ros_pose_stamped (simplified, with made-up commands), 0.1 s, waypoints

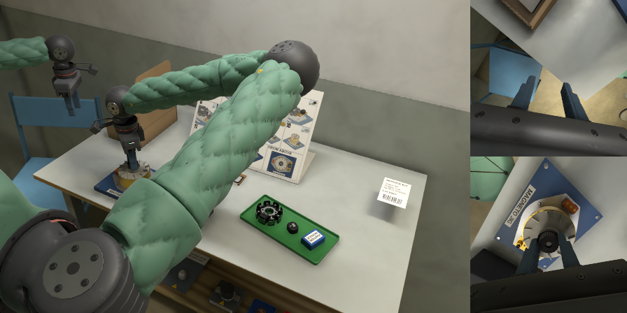R 594 136 89, 0 0 -100, 64 77 0, 32. L 685 434 152, 0 0 -100, -90 -44 0, 44. Base. Camera -134 -546 818, 73 34 -59, 43 -90 2
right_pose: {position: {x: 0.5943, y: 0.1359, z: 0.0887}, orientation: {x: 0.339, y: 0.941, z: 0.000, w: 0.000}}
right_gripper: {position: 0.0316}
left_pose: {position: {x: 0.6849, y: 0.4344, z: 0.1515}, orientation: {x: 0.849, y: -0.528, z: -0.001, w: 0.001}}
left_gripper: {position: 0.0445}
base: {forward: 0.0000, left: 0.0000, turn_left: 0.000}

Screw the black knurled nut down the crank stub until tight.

right_pose: {position: {x: 0.5945, y: 0.1357, z: 0.0895}, orientation: {x: 0.524, y: 0.852, z: 0.000, w: -0.001}}
right_gripper: {position: 0.0009}
left_pose: {position: {x: 0.6853, y: 0.4341, z: 0.1514}, orientation: {x: 0.850, y: -0.526, z: -0.002, w: -0.002}}
base: {forward: -0.0001, left: -0.0001, turn_left: 0.000}
